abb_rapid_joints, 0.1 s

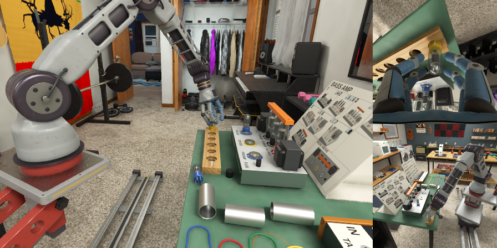R joints 17 44 92 -33 44 12, 869 -281 71, -4 -39 -92, 100 -9 0, 40, tips 18 -28 147, 18 28 147, -18 27 147, -18 -27 147. Torso joints 385. Camera -29 -609 391, 83 44 -34, 47 -88 1
MoveAbsJ [17.3,44.0,91.6,-33.3,44.5,12.3], vmax, fine, tool0;
g_MoveTo 39.8;
Set_thumb [17.9,-27.9,146.6];
Set_index [18.4,27.9,146.8];
Set_middle [-18.4,27.1,146.7];
Set_ring [-18.4,-27.0,146.6];
Set_torso [385.5];

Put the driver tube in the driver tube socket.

MoveAbsJ [14.5,45.0,91.9,-42.6,47.8,23.8], vmax, fine, tool0;
g_MoveTo 39.7;
Set_thumb [18.0,-27.8,146.5];
Set_index [18.4,27.8,146.8];
Set_middle [-18.4,27.3,146.6];
Set_ring [-18.4,-26.5,146.7];
